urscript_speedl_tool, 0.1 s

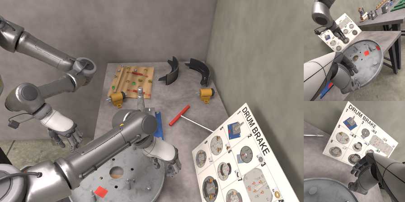R 44 673 440, 0 100 0, 97 0 -23, 26, tips 15 30 134, 24 72 136, 6 72 135, -11 72 131. L -308 674 525, 0 100 0, -97 0 23, 25, tips 15 -30 134, 25 -71 136, 6 -72 135, -11 -72 131. Base. Camera 804, 0 65 76, 100 0 0

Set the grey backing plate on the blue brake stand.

speedl(in_tool([0.000, 0.000, 0.085, 0.00, 0.00, 0.00]), a=5) # right
rq_move(192) # right
set_thumb([0.000, 0.000, 0.000]) # right
set_index([0.000, 0.000, 0.000]) # right
set_middle([0.000, 0.000, 0.000]) # right
set_ring([0.000, 0.000, 0.000]) # right
speedl(in_tool([-0.001, 0.002, 0.087, 0.00, 0.00, 0.00]), a=5) # left
rq_move(192) # left
set_thumb([0.000, 0.000, 0.000]) # left
set_index([0.000, 0.000, 0.000]) # left
set_middle([0.000, 0.000, 0.000]) # left
set_ring([0.000, 0.000, 0.000]) # left
set_base([0.000, 0.000, 0.00])
